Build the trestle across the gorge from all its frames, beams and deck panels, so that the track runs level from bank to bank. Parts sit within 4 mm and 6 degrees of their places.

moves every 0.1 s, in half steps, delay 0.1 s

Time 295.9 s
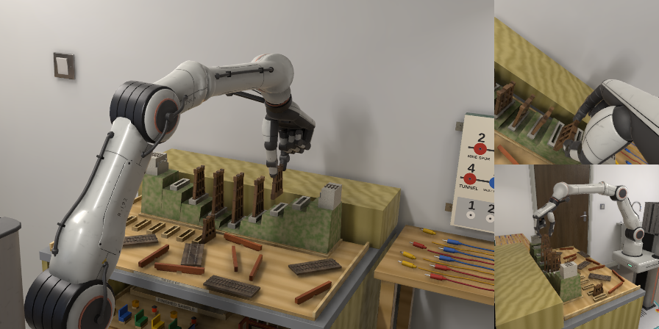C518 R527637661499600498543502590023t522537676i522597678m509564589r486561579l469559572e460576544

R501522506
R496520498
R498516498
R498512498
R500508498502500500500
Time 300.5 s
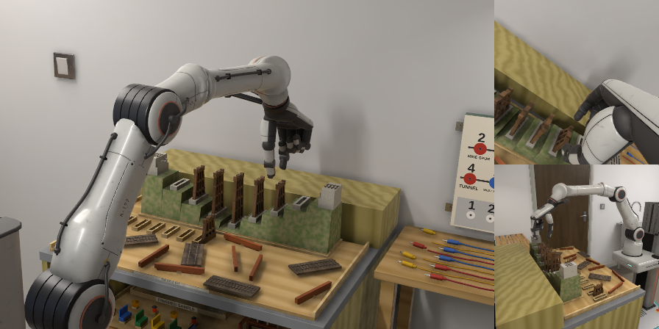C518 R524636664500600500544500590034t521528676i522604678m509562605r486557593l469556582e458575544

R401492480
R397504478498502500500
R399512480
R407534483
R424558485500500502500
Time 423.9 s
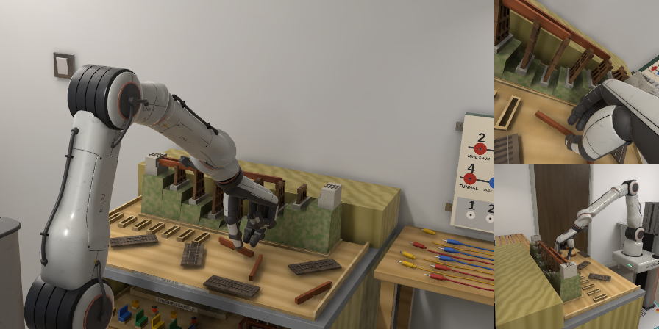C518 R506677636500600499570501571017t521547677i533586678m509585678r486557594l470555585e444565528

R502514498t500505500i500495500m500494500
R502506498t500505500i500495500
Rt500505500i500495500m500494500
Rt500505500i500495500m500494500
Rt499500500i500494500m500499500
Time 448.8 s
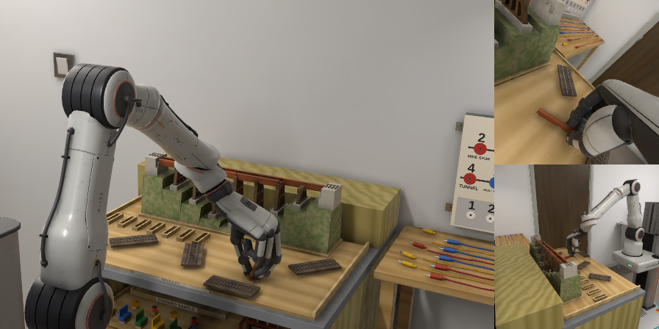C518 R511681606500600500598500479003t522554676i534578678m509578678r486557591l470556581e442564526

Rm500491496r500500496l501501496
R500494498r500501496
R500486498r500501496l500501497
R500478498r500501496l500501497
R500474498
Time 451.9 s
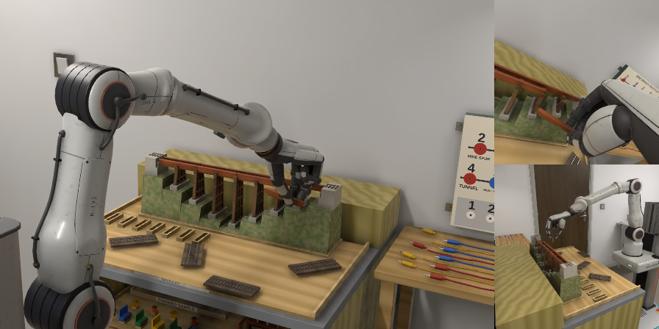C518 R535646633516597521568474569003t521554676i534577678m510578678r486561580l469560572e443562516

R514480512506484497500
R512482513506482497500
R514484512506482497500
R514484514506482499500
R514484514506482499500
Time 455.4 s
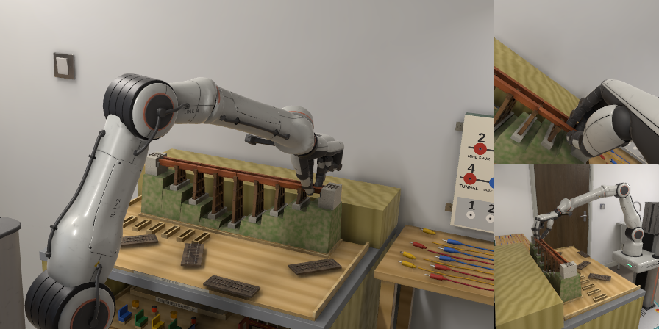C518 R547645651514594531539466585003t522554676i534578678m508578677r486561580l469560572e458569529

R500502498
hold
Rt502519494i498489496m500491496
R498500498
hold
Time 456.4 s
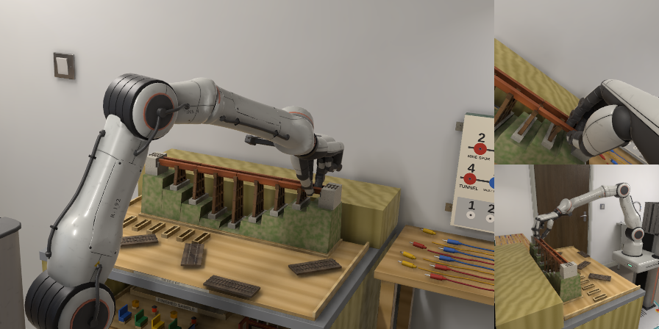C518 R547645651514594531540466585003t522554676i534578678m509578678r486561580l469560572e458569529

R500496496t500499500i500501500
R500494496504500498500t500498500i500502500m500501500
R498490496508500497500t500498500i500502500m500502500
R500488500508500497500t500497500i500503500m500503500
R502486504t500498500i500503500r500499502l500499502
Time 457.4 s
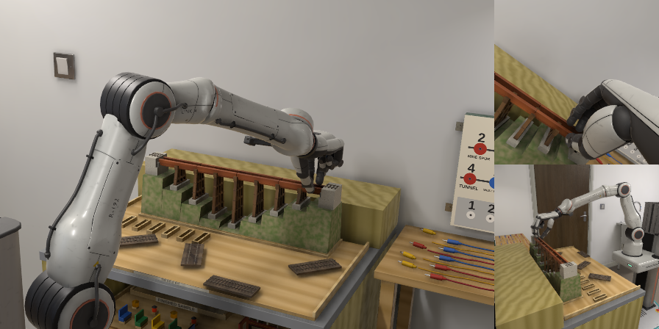C518 R547643651517592535538461584013t521549677i534584678m509583678r486559587l469557579e457568528

R498488496l501500503
R495478493r500500503
R485470492492498503500r500501502
R475468491487498508500l500499501
R469468492483500508500
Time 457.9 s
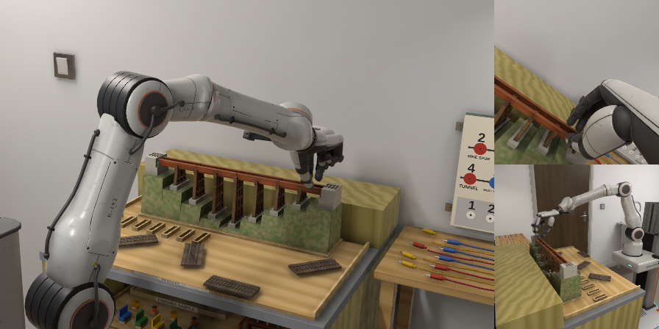C518 R546639650516593534538463585013t521549677i534584678m509583678r486556593l470556584e456567527

R463474494477500511500
R457480495471500514500
R455488495467500514500
R455492495467500514500
R465500494475500511500
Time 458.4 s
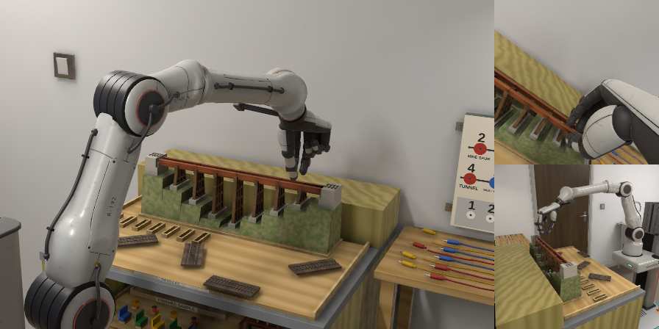C518 R535634648505599513541486590013t521549677i534584678m509583678r486557594l469555585e455568529

R477508497485500506500
R488506497492500503500
hold
hold
hold
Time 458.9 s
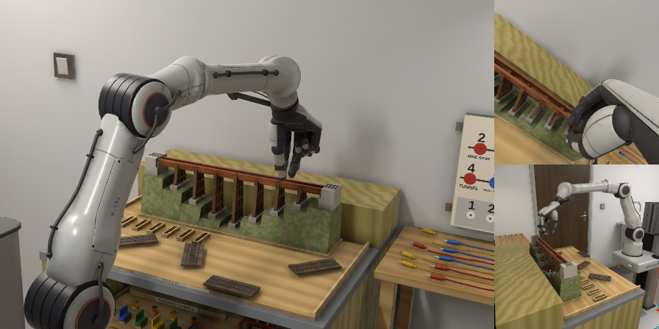C518 R529635647500600499542501591013t521549677i534584678m509583678r486557594l469555585e456569533

Rt499493501i499510502m499496496
Rt499474504i499531505m498482479
Rt500455502i492550501m499476453
Rt501450498i492548496m501487442
Rt501462495i493532494m502499455
Rt500479496i494515496m501503477
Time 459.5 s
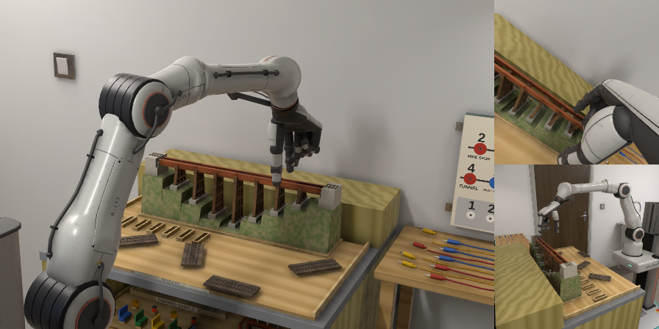C518 R529635647500600499542501591069t521506680i528634681m508559629r486557594l469555585e456569533

Rt500491498
hold
Rt500504501i499498501
R494488499500498500500t500510501i499493501
R482480498500496500500t500512501i500489501
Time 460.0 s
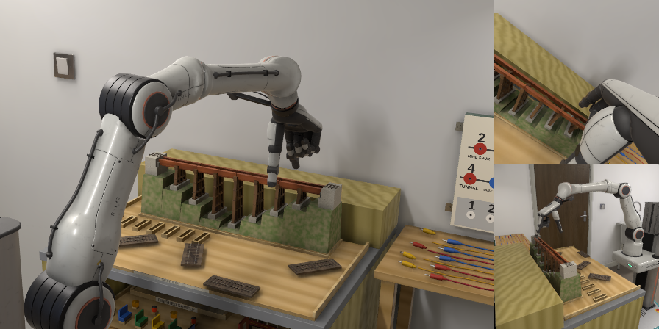C518 R529635647500600499542501591098t521486676i522647677m509562606r486557594l469555585e456569533

R451488498500488500500t500513500i500488500
R421504499500482500500t500512500i500488500
R403522500500478500500t500512500i500488500
R399534498500476500500t500513500i500487500
R399540498500476502500t500512500i500488500
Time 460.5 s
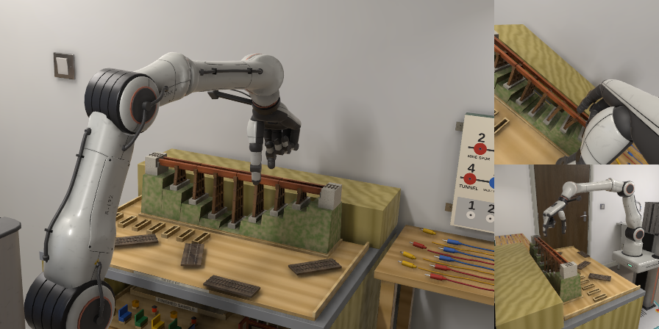C518 R514635647501600499530500595067t522506677i521627678m509562606r486557594l469555585e450566529

R397538500500478502500t500510500i500488495
R397538500500478502500t500508495i500488487
R395540499500476502500t500509489i500493491
R397540498500476502500t500508485i500496491
R397540498500476502500t501503498i500499502m500500499
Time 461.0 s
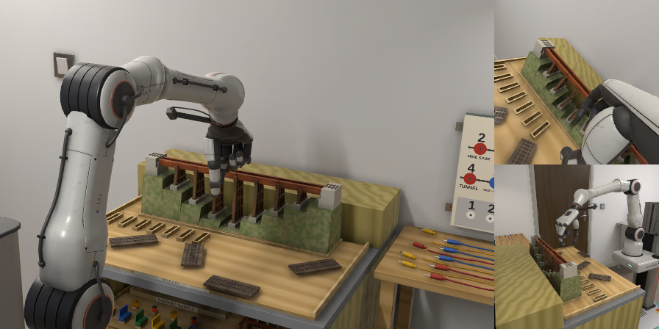C518 R486646647501600499508501600039t522524672i522606667m509562606r486557594l469555585e442563523

R397540498500476502500t501505499i502488493m500499500
R397540498500476504500t502508491i502495494
R403538500500478504500t500502493i500501494
R411536499500480502500t499497497i499507501
R417536500500480502500m500501500
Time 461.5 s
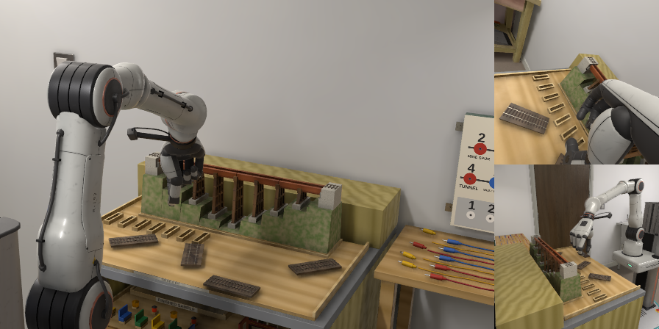C518 R458657647501600499486501599026t524534659i523600660m509561606r486557594l469555585e437562521

R425540499500482502500
R437548500500486502500
R452550500500490502500
R468548498500492504500
R482544498
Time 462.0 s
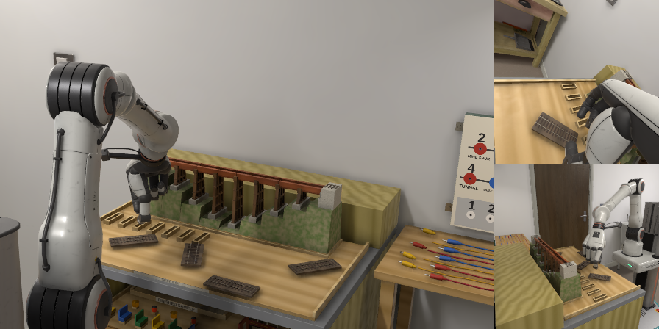C518 R439670647501600499471502596033t523529661i522604662m509562606r486557594l469555585e436563524

R490536497502498502500
R496526498
R500516498
R502512498
R502504498
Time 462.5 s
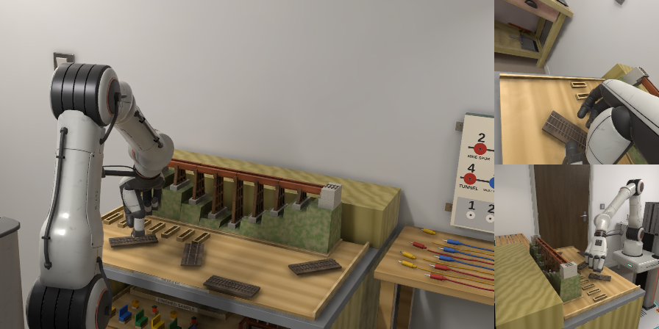C518 R436679647500600499469501595033t523529661i522604662m509562606r486557594l469555585e436564528

R500500498
R500500498
hold
R502498498
hold
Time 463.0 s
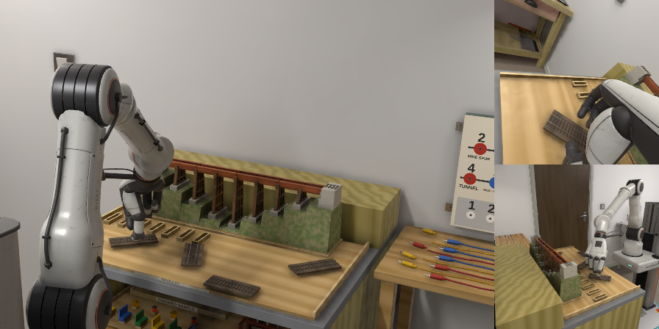C518 R436680647500600500469500595033t523529661i522604662m509562606r486557594l469555585e436564529

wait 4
R502498498
hold
hold
hold
R502510498
R502522498500498500500
R502526498
R502524498500500500500t501503495i501497495
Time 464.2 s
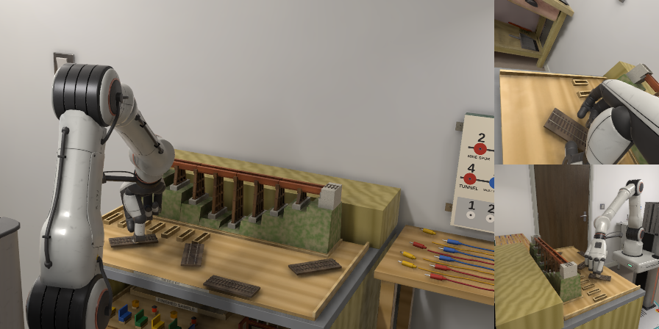C518 R436682647500600499468501595033t523529661i522604662m509562606r486557594l469555585e437565530

R500518498t501505494i501495495
R500512498
R500506498i501496499
R500506498t499498503i500501500m500500499
Rt499500504i500499500m500500496r500501497l501501497
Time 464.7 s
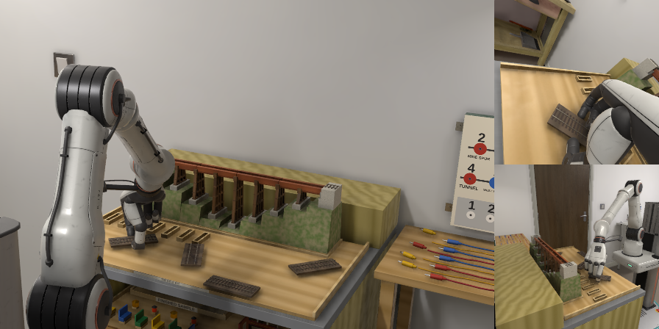C518 R436687647500600499468501595027t523533655i523600657m509562606r486557594l469555585e437566532

R502504496t500501502m500499495r500500496l501501496
R502504496t501502498i501497499m500500495r500500496
R502502498t501502497m500500495r500500496l500501497
Ri500497499m500500496r500500496l500501497
Rt500504499i500496500m500500496r500501496l500501497
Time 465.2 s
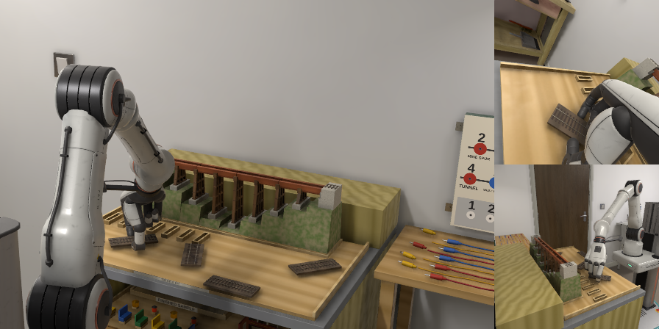C518 R436687647500600499468501595026t523533655i524599656m509562599r486557589l470557580e437566532

Rm500501497l500500497
Rr499502498
hold
R502492496
R502484496
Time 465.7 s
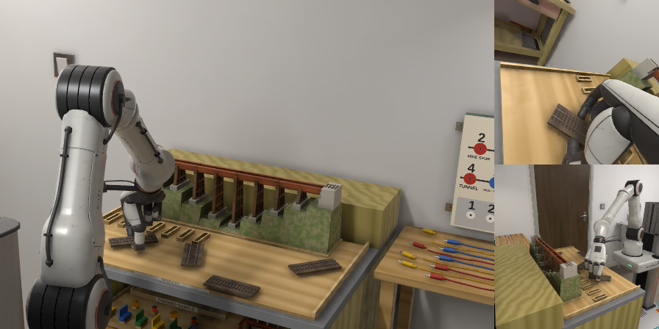C518 R436687647500600500468501595026t523534655i523599657m509563595r486559584l469557576e437566532

R500476498
R500472498
R502480498
hold
hold
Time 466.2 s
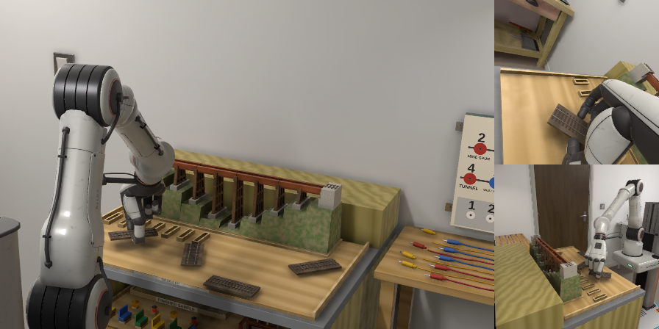C518 R436682647500600500468501595026t523534655i523599657m509563594r485559584l469557576e436565530

hold
R500484500
R502468502500502500500
R507444511500506500500
R515426526500512500500
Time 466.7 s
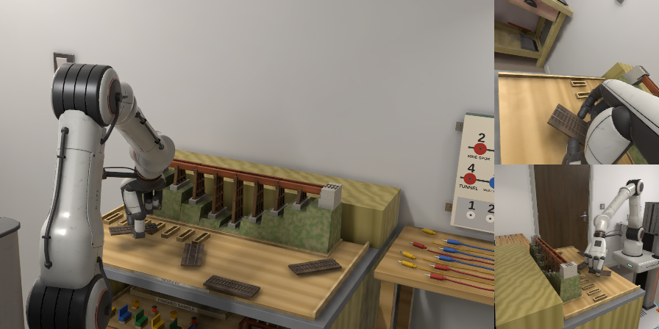C518 R437678648500600499470501595026t523534655i523599657m509563594r485559584l469557576e436564529

R526418547500522500500
R536422562500530500500
R541432574502536500500
R542438580502538500500
R542440582502538498500
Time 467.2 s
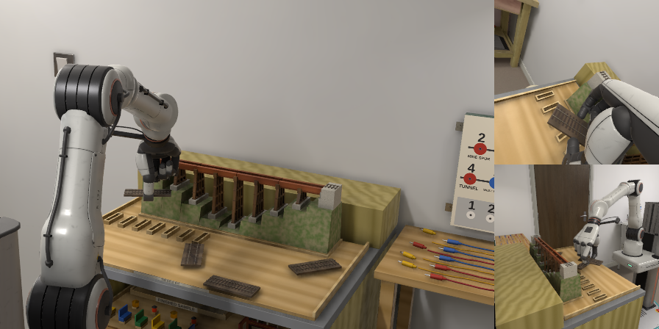C518 R445658664499600499495500600026t523534655i523599657m509563594r485559584l469557576e436565531

R544440581502538498500
R542442582504536498500
R542444582504538498500
R542456580504536498500
R537474570504532498500
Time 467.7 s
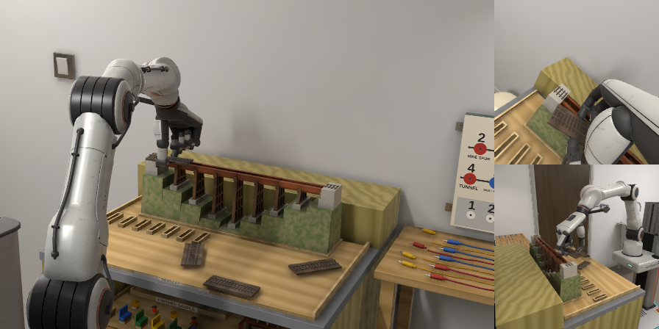C518 R456643687499600500530500595026t523534655i523599657m509563594r485559584l469557576e438573549

R526498547504522498500
R511516521502510498500
R502512504t501503499i500496498r500501499
R502504498502500498500
hold
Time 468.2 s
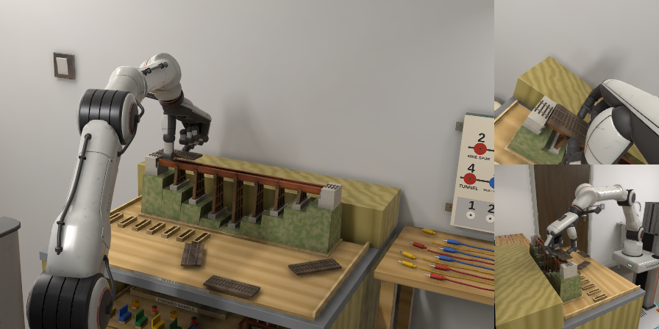C518 R461644696501600501543499590026t524534655i523599657m509563594r486559584l469557576e439581560

hold
R500502500502500500500
R502506500
R502510500502500498500
R504512500
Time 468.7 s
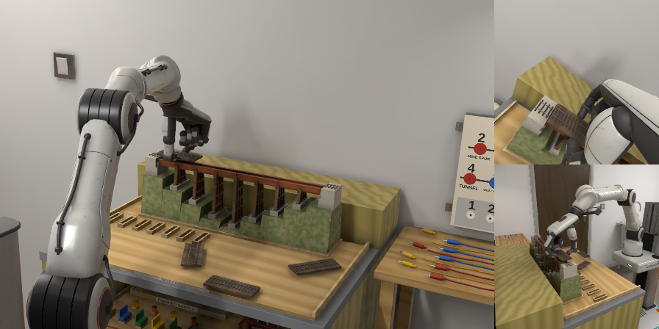C518 R461645696501600502543498590026t524533655i524598656m509563594r486560584l469557576e439581559

R502510502
R502510502
R500508500
R498506498
R498502496
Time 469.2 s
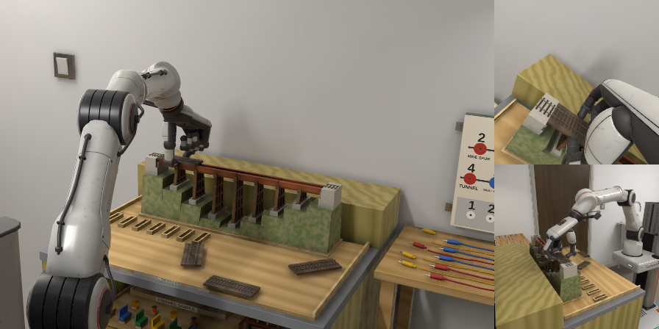C518 R461648697502600502543497590026t524533655i524598656m509563594r486560584l469557576e439582560

R500500496
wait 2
Rt500501500i500498500
R500496498t500500501i500500501
Rt500499500i500501500
Rt500498500i500502500
Rt500498500i500502500
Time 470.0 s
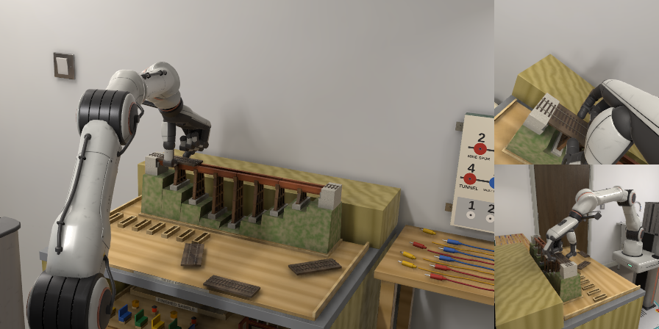C518 R461649697502600502543497590028t524532655i523600657m509563594r486560584l469557576e439581560

Rt499497502i499503502
Rt498497504i499503505m500500502r500499502l500499502
Rt498499503m500499506r500497504l500500504
R502496496t499500502m500499508r500497505l500500504
R502484496t499500502m500499507r500498505l500501504
R501468494t500500502m500500504r500500503l501500502
R502446484500506500500m500500503r500500503l501500502
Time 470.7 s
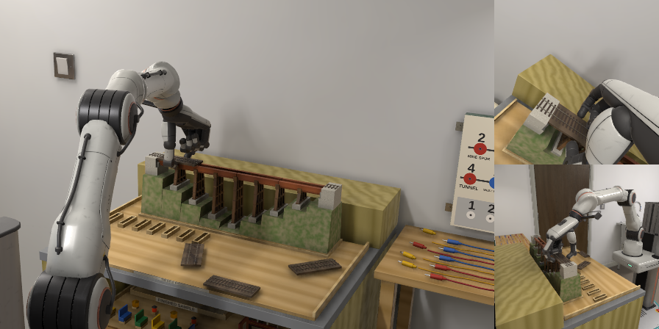C518 R461648697502600502543497590033t522529659i522604662m509562603r486556589l469557581e438581560

R504436469500514500500r500500503
R508458447500524500500l500499502
R513492428498534500500r500501502
R516520419498538500500l501499501
R518532417498538500500l501499501
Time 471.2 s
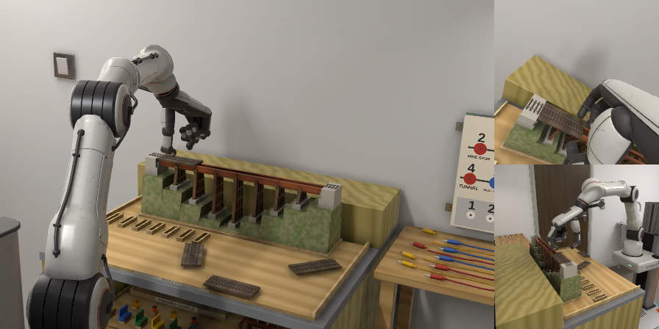C518 R463638687502600503558497582033t522529661i522604662m509562605r486556593l469556584e437575551

R518538417496538500500
R516542417496538500500
R516544415496540500500
R518540417496538500500
R518542415496538500500
